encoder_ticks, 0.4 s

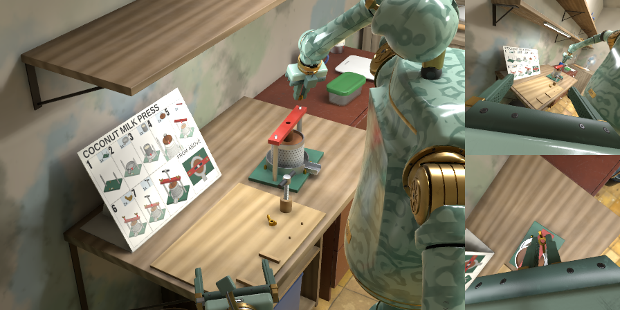R joints 45 110 -84 98 87 -47 -95, 220 -703 214, 14 -34 -93, -93 -37 -1, 15. L joints 3 51 -3 107 -69 79 -98, 380 225 343, 16 -98 -7, -99 -16 5, 110. Torso joints 506. Base. Camera 322 1128 1175, 5 -84 -54, -100 -5 -2
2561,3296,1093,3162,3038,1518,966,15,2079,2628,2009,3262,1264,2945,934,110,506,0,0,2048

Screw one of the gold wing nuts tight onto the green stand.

2550,3269,1064,3140,3003,1561,977,0,2079,2628,2009,3262,1264,2945,933,110,506,0,0,2048
